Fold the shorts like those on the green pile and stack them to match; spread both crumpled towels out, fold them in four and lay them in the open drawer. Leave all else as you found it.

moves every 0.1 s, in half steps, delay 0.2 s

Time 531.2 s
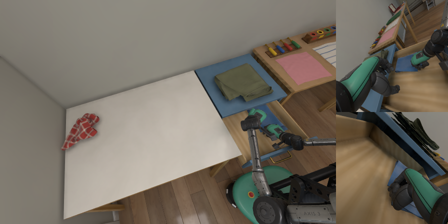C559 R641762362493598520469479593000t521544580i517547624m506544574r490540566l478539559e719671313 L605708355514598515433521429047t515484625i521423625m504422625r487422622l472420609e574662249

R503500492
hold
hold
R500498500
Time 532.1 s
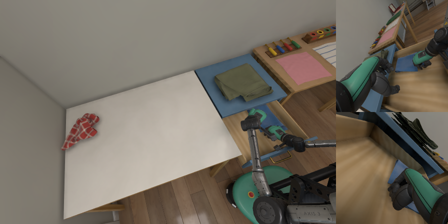C559 R642762360493598520469479593000t521544580i517547624m506544574r490540566l478539559e721672312 L605708355514598515433521429047t515484625i521423625m504422625r487422622l472420609e574662249

R477492550
R482510534
R492522512
R502528501
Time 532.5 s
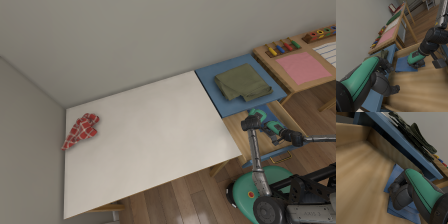C559 R638758367493598519469479593000t521544580i517547624m506544574r490540566l478539559e719670316 L605708355514598515433521429047t515484625i521423625m504422625r487422622l472420609e574662249

R500524500
R500514500
hold
hold
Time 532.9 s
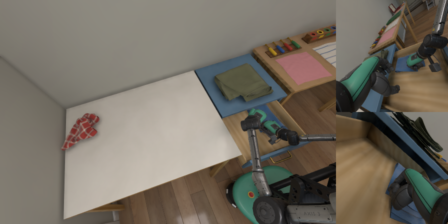C559 R637763369493598519469479593000t521544580i517547624m506544574r490540566l478539559e714670316 L605708355514598515433521429047t515484625i521423625m504422625r487422622l472420609e574662249

hold
R501504498
R500506500i500502501
R500504500
hold
